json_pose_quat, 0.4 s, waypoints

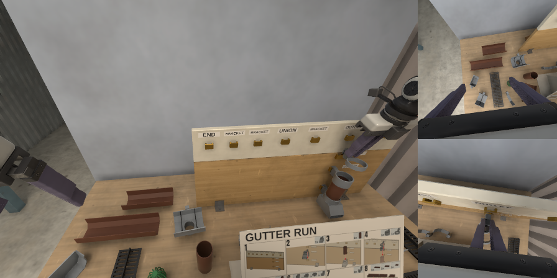R 575 -566 290, 28 0 -96, -1 -100 0, 14. L 389 280 392, 34 0 -94, 0 -100 0, 128. Base. Camera 159 -10 656, 83 -9 -54, -11 -99 0
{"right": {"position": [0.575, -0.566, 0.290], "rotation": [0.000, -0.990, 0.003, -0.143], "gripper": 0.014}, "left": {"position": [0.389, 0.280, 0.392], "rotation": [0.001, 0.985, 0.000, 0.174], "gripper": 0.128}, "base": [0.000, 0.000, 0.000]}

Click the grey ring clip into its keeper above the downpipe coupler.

{"right": {"position": [0.579, -0.565, 0.286], "rotation": [-0.001, -0.989, 0.004, -0.146], "gripper": 0.000}}
